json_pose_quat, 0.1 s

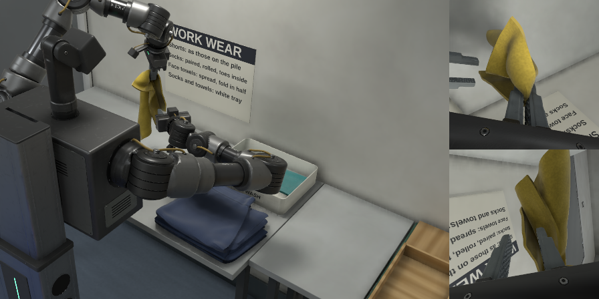R 536 65 973, 61 78 -14, -79 62 0, 36. L 550 135 1086, 20 31 -93, 51 78 37, 5. Base. Camera -718 -937 1847, 72 44 -54, 55 -84 5
{"right": {"position": [0.536, 0.065, 0.973], "rotation": [0.589, -0.331, 0.679, 0.287], "gripper": 0.036}, "left": {"position": [0.550, 0.135, 1.086], "rotation": [0.054, 0.280, 0.941, 0.181], "gripper": 0.005}, "base": [0.000, 0.000, 0.000]}

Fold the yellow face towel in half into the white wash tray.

{"right": {"position": [0.552, 0.084, 0.969], "gripper": 0.034}, "left": {"position": [0.549, 0.135, 1.086], "rotation": [0.054, 0.278, 0.942, 0.181], "gripper": 0.000}}
